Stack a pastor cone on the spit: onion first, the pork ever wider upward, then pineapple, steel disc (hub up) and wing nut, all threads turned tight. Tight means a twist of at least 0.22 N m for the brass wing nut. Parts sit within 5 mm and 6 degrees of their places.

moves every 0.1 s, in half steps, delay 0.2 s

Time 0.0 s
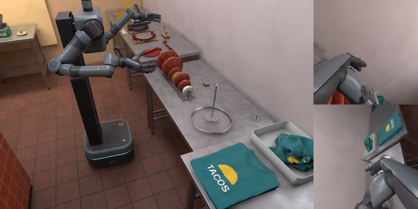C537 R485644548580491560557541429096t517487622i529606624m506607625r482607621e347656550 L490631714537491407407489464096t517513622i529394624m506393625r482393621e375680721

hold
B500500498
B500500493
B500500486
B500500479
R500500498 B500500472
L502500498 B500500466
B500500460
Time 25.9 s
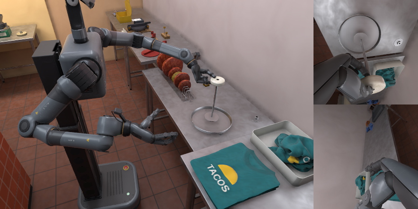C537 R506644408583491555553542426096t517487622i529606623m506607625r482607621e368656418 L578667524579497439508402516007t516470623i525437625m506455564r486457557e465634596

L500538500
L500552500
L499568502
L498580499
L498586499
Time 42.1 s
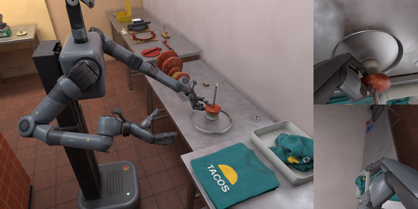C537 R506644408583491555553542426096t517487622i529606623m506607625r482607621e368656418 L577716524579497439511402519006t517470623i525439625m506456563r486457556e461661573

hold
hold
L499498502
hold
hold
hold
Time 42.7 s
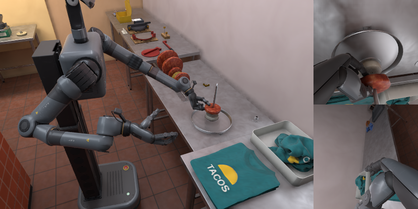C537 R506644408583491555553542426096t517487622i529606623m506607625r482607621e368656418 L577716524579497439511402519006t517470623i525439625m506456563r486457556e460661573

L500498500504500506500t502492498i499509497
L497498501509500513500t500499500i500501500
L494500504511500514500t500501500i500499500
L489504508511500514500t500501500i500499500
L487504512512500515500t500502500i500499500
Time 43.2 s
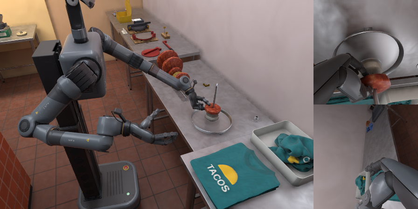C537 R506644408583491555553542426096t517487622i529606623m506607625r482607621e368656418 L577716524579503439516403516007t517471623i525439625m506456563r486457556e462658575

R499498502 L487502513511500514500t500503500i500499500
L484506514508500511500t500503500i500498499
L483508512505500507500t500501500i500498499
R500500500 L486510511
L487508509502502501500
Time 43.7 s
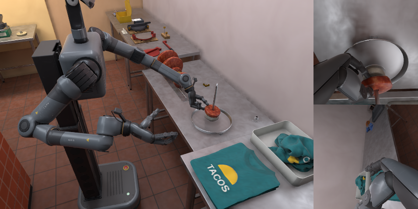C537 R506644409583491555553542426096t517487622i529606623m506607625r482607621e368656418 L573718527578518440528404507012t517474623i525435625m506456563r486457556e465652580

L485506508t500501500i500499500m500501504r500501503
L485502508m500500506r500501505
L490502506m500499507r500501505
Lm500500506r500501505
Lm500500505r500501505
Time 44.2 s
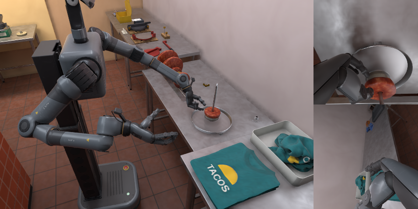C537 R506644409583491555553542426096t517487622i529606623m506607625r482607621e368656418 L569720529577521440529405505013t517475623i525433624m506456567r487458558e463652584

Li500499500m500501504r500501505
hold
hold
L482488513t500501500
L462474530
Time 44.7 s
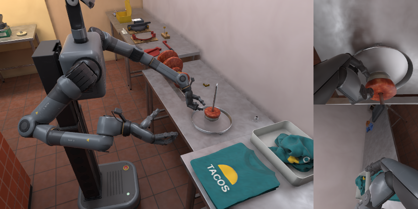C537 R506644408583491555553542426096t517487622i529606623m506607625r482607621e368656418 L569720530577521440529405505014t516475623i525432624m506456574r487459566e462652585

L445464546504500502500e468456582
L435460557507500504500e466440586
L438462565518502505500
L447466570528504507500
L456468570533506510500
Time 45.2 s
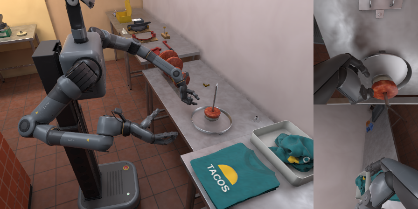C537 R506644409583491555554541426096t517487622i529606623m506607625r482607621e368656418 L558713539578523441530405503015t516476623i525432624m506456574r487459566e456643601

L458470571535504511500
L460472571535504511500
L460472571537504512500
L460474571537504512500
L461474572537504512500
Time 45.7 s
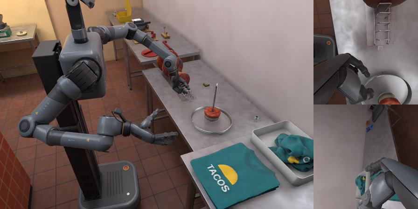C537 R506644408583491555553542426096t517487622i529606623m506607625r482607621e368656418 L545706558573545449537411474015t516476623i525432624m506456574r487459566e451622613

L461474572537504512500
L460474574535502511500
L461474577535502511500
L464474580537504512500
L465474583537504512500e481464506
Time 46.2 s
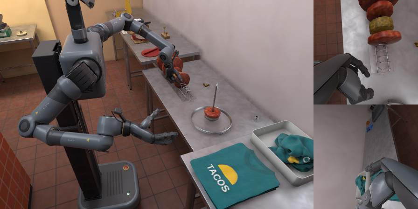C537 R506644408583491555553542426096t517487622i529606623m506607625r482607621e368656418 L533700578566566465544428446015t516476623i525432624m506456574r487459566e446609617

L465476583537502512500
L466476586537502512500
L467476588537504512500
L468476589535504511500
L468478591536502509500
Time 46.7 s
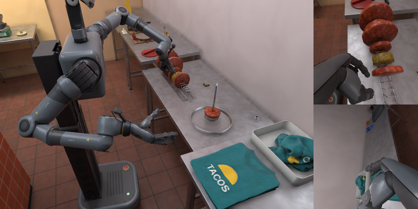C537 R506644408583491555553542426096t517487622i529606623m506607625r482607621e368656418 L523694601558581488548454425015t516476623i525432624m506456574r487459566e439601619

L467480593538502510500
L469482588535502511500
L481496578529502508500
L495514563523502507500e513502496
L508528538513500505500e526510493
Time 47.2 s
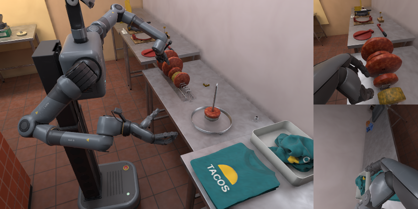C537 R506644409583491555553542426096t517487622i529606623m506607625r482607621e368656418 L514688627550585514548486414015t516476623i525432624m506456574r487459566e433598621

L516528517
L511520505
L504506500
hold
hold
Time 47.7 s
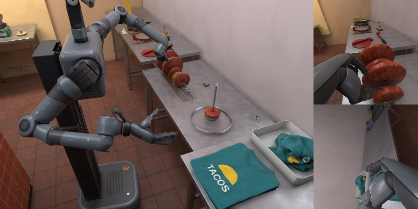C537 R506644409583491555553542426096t517487622i529606623m506607625r482607621e368656418 L515694637547585523548497412015t516476623i525432624m506456574r487459566e437600620

L511520501
L522540505
L528552507
L531552509
L529552510
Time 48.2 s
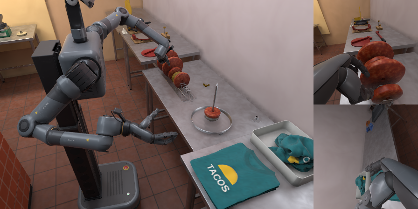C537 R505644408583491555553542426096t517487622i529606623m506607625r482607621e368656418 L517698637548585523548497412015t516476623i525432624m506456574r487459566e440603619

L527548509
R498500499 L522540509
L521532508
R500500500 L514526507
L512522504
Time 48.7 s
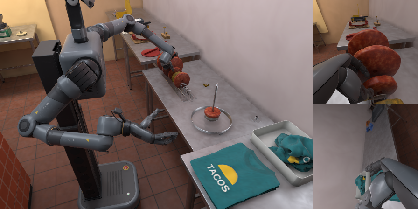C537 R505644408583491555553541426096t517487622i529606623m506607625r482607621e368656418 L525711640547585523548497412015t516476623i525432624m506456574r487459566e450613615

L505514503
hold
hold
L501498498
Lt501498500i500501500
Lt501496500i500503500
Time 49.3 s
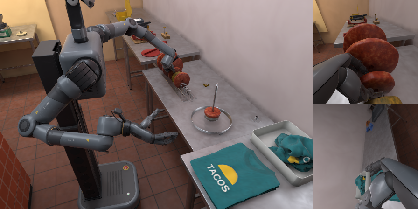C537 R506644408583491555553542426096t517487622i529606623m506607625r482607621e368656418 L528716641548585523548497412015t516476623i525432624m506456574r487459566e452617613

Lt500496500
Lt500496500i500503500
Lt500497500i500504500
Lt500497500
L500500500t500497500i500499500
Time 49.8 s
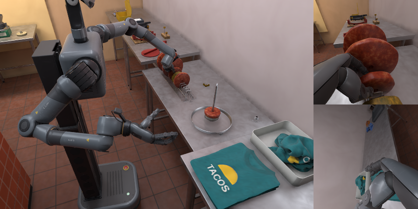C537 R506644409583491555553542426096t517487622i529606624m506607625r482607621e368656418 L528716641548585523548497412010t517472623i525434625m506456574r487459566e452617612

Lt500498499i500502499
Lt501492498i499509497m500500498r500500498
Lt501486496i498517495m500500497r500500497
L500496500t502484495i499518494
L498478499m500500497r500500497
L496456498t503483495m500500497r500500497
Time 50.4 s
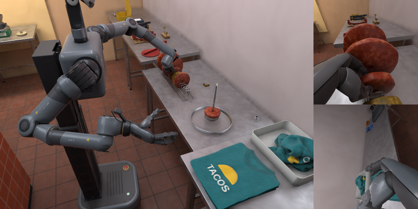C537 R506644409583491555553542426096t517487622i529606623m506607625r482607621e368656418 L528716641548585523548497412006t516469623i525437624m506456572r487459564e452617612

L496440500m500500497
L494432499m500500497r500500497
L492420498
L494408499m500500497r500499497
R500500500 L495398497e465442512
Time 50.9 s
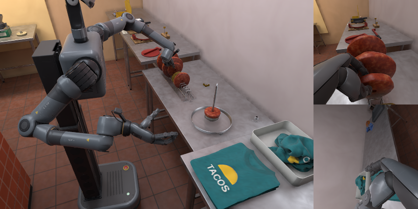C537 R506644409583491555553542426096t517487622i529606623m506607625r482607621e368656418 L527702640548585523548497412005t515468623i525438624m506456568r487459560e448610616

L495394497t505484495m500500497r500499498
L494392495
L496394489496500498500
R498500499 L506408470487500495500t506484495m500499499r500499499
R498500499 L517426448478500491500
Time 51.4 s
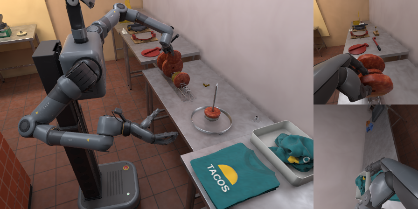C537 R506644409583491555553542426096t517487622i529606623m506607625r482607621e368656418 L525675639548585523548496412004t515468623i525438624m506456564r487458557e438596619

L527454433472500488500
L532478427468500488500
L533492425466500487500
L533492425464500486500
L532492424464500486500
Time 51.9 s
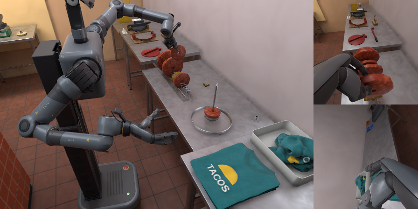C537 R506644408583491555553542426096t517487622i529606623m506607625r482607621e368656418 L531661623555583502547471416005t515468623i525438624m506455564r486457556e434592619

L532492424464500486500e511502496
L532492424464500486500e511502496
L532492422466500487500e513504496
L532494424466500487500
L531492426467502486500
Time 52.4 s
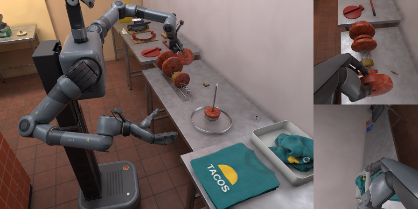C537 R506644409583491555553541426096t517487622i529606623m506607625r482607621e368656418 L541659601565572477542441431005t516468623i525438624m506455564r486457556e438593618

L531494426465502485500
L530494423464500486500
L532494424464500486500
L532494422464500486500
L532496422464500486500
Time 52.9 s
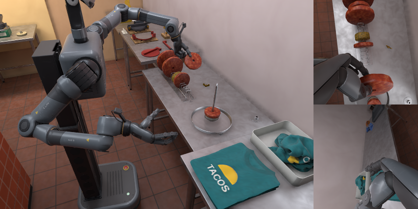C537 R506644409583491555553542426096t517487622i529606624m506607625r482607621e368656418 L550657579572553456533417454005t516468623i525438624m506455564r486457556e442597617

L532494422465500485500
L532496424467500486500
L531496421465500485500
L534498419465500485500
L537502418466500487500t506484495e531544478
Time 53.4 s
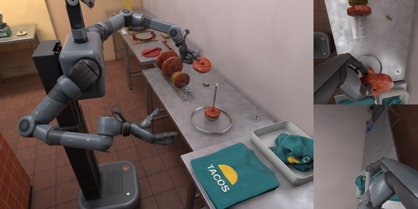C537 R506644409583491555553542426096t517487622i529606623m506607625r482607621e368656418 L559655558577527443522404484005t516468623i525438624m506455564r486457556e448604615

L538510421471500487500e539546472
L539518423474500489500e536548469
L537524427479500492500e537552463
L536526433484500492500e537550458
L530520446487500494500
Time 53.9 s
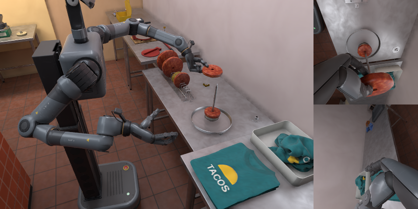C537 R506644408583491555553542426096t517487622i529606623m506607625r482607621e368656418 L570656536579503439512401511005t517469623i525438624m506455564r486457556e457616609

L520516461491500496500
L507508481495500497500
R499498502
hold
hold
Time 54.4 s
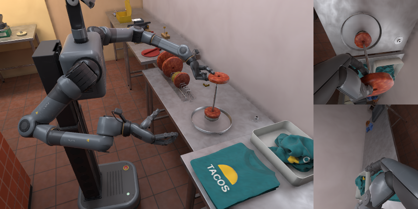C537 R506644408583491555553542426096t517487622i529606623m506607625r482607621e368656418 L576660525579495439509402520005t517469623i525438624m506455564r486457556e464626600

L499510497504500497500
R499500497 L498524495508500497500
L496530494
R498500499 L497530496503500499500
L497532501
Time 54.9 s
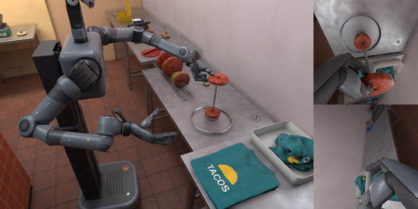C537 R506644408583491555553542426096t517487622i529606623m506607625r482607621e368656418 L575664525579496439508402517005t517469623i525438624m506455564r486457556e464626600

L499532502
L498532499
L498536499
L499552502
L498566499
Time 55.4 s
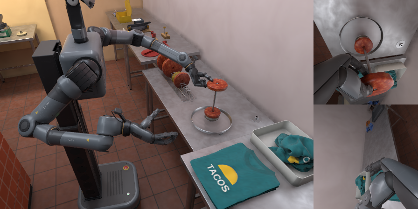C537 R506644408583491555553542426096t517487622i529606623m506607625r482607621e368656418 L575673525579496439508402516005t517469623i525438624m506455564r486457556e464631598

L498578499
L498584499
L497586501
L497582501
L498572499
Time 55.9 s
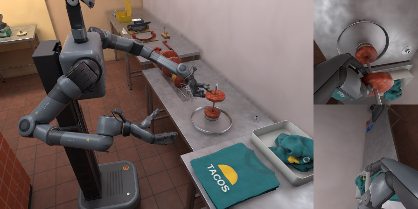C537 R506644408583491555553542426096t517487622i529606623m506607625r482607621e368656418 L575693525579496439508402516006t517469623i525438624m506455564r486457556e462645593

L500558500
L500540500t503483494
L497528501
L498512499
hold
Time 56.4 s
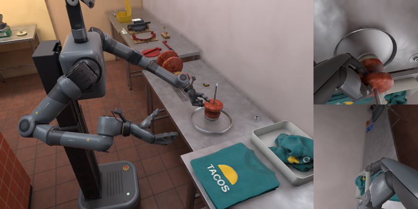C537 R506644408583491555553542426096t517487622i529606623m506607625r482607621e368656418 L575709525579496439507402516005t517469623i525438624m506455564r486457556e460657583

L500498500
hold
L498498499502500501500t503488496i499512496
L498494499506502505500t501496499i500504499
L497494501508500511500t500501500i500499500
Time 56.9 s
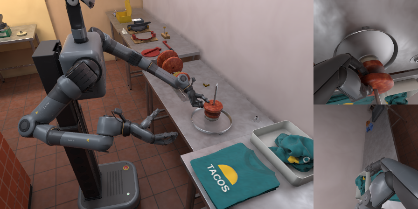C537 R506644408583491555553542426096t517487622i529606623m506607625r482607621e368656418 L575711525579496439508402516005t517468623i525438624m506455564r486457556e459658581

L494498504511500514500t500501500i500499500
L490504506511500514500t500502500i500499500
L488504510511500514500t500502500i500499500
L484504510511500514500t500503500
L485506512510500512500t500502500i500499499
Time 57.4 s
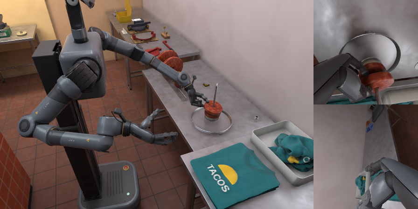C537 R506644408583491555553542426096t517487622i529606623m506607625r482607621e368656418 L574711526579510439518402507009t516471623i525434625m506455564r486457556e464650585

L485508512506500510500i500500499
L485508512504500506500i500501499
L485510512
R499500502 L484508510i500502500
L485504508t501502500m500501505r500502504
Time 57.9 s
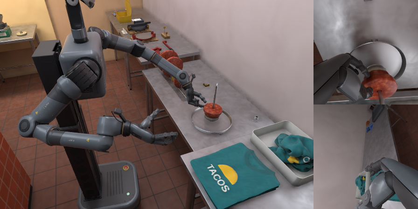C537 R506644408583491555553542426096t517487622i529606623m506607625r482607621e368656418 L570714529578521440527404501012t516473623i525432624m506455564r486457556e465644588

R500500500 L491502504i500500501m500502507r500501505
Li500499501m500502508r500501505
Lm500500506r500501506
Lt500501501m500499504r500501505
L496498503i500499500m500499503r500501504
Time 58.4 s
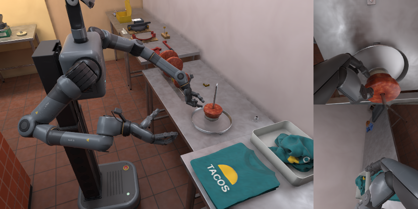C537 R506644409583491555553542426096t517487622i529606623m506607625r482607621e368656418 L567715530578521440527404501013t517475623i525432625m506458571r487459561e464645591

L478490516506502501500
L460480531512502504500t500501500r500500501
L445470546517504506500
L435468562525504508500
L447470570530504511500
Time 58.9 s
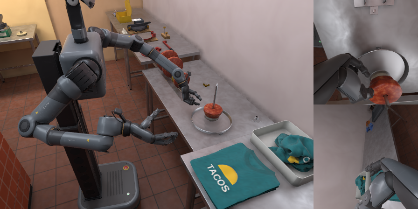C537 R506644408583491555553542426096t517487622i529606623m506607625r482607621e368656418 L561712535577526441528404495015t517476624i525431625m506456575r487460566e462639596

L462472571534504513500e500416522
L473474567536506514500
L477476567538506514500
L475476568538504514500
L474476570538504514500
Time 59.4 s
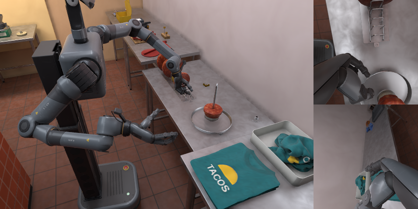C537 R506644408583491555553542426096t517487622i529606623m506607625r482607621e368656418 L549705554571549449536413466016t517476624i525431625m506456575r487460566e460617606

L474476570538506514500
L476478566536506514500
L477478567536504514500
L475478568538504514500
L476478566538504513500e502464492
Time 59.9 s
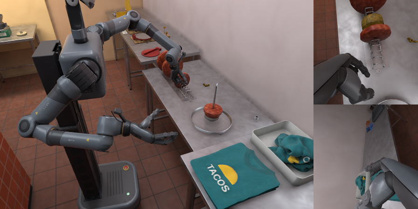C537 R506644409583491555553542426096t517487622i529606623m506607625r482607621e368656418 L542700573561572467544434439016t517476624i525431625m506456575r487460566e459605607

L476478566538504513500
L476478566538504514500
L475480568536504514500
L477480569537506512500
L478482565537504512500
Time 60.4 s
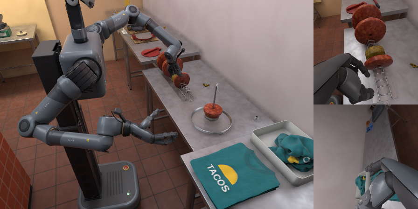C537 R506644408583491555553542426096t517487622i529606623m506607625r482607621e368656418 L534695592551586492547464419016t517476624i525431625m506456575r487460566e458597606

L487496556530504511500
L495514549524502510500
L506530532515500505500
L513534513
L509522504502500501500
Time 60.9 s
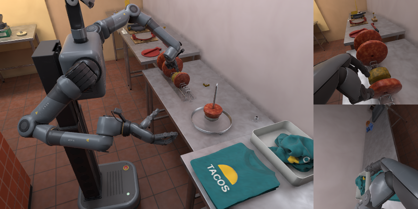C537 R505644408583491555553542426096t517487622i529606623m506607625r482607621e368656418 L530694608543589514546492412016t517476624i525431625m506456575r487460566e459595605

hold
hold
hold
hold
L509516504
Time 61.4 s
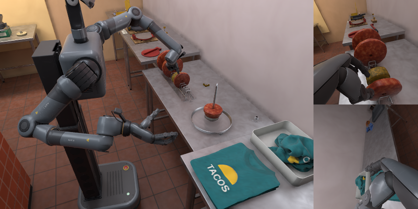C537 R505644408583491555553542426096t517487622i529606623m506607625r482607621e368656418 L532698609542589516546494411016t517476624i525431625m506456575r487460566e462598603

L518532509
L521540508
L519538507
L513532505
L512526504
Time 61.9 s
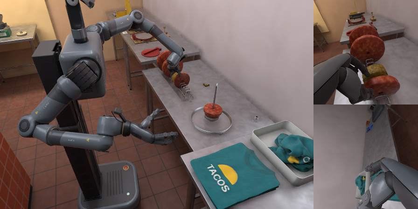C537 R506644409583491555553542426096t517487622i529606623m506607625r482607621e368656418 L536705611542589516546494411016t517476624i525431625m506456575r487460566e465603601

L509522504
L507518504
L505512503
hold
hold
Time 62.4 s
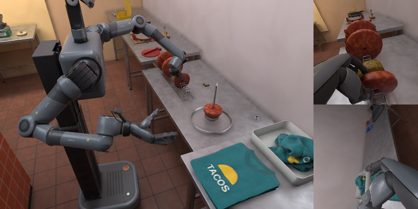C537 R506644408583491555553542426096t517487622i529606623m506607625r482607621e368656418 L538711612542589516546494411016t517476624i525431625m506456575r487460566e467609598

hold
Lt500494500i499506500
hold
Li499506500
Lt500495500i500502500
Lt500497499i499505499
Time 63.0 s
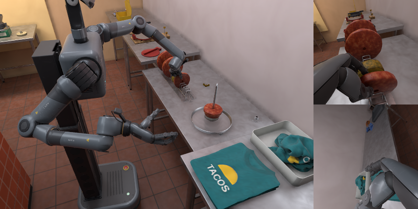C537 R506644408583491555553542426096t517487622i529606623m506607625r482607621e368656418 L539712612542589516546494411009t517472624i525436625m506456575r487460566e468610598

Lt501490497i499512496m500500498r500500498
Lt502484495i499519493m500500497r500500497
Lt502481494i498520492
L498486499t502481494i498520492m500500497r500500497
L496464498t503481494m500500497r500500497
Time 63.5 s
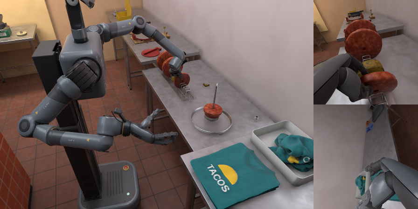C537 R506644409583491555553542426096t517487622i529606623m506607625r482607621e368656418 L539712612542589516546494411006t516470623i525438625m506456573r487460564e468610598

L495444497m500500497e487458512
L493432496m500500497r500500497e485452512
L490422493498500499500e478448516
L488410487496500498500m500500497r500499497e467440521
L494412477489500495500e464446522
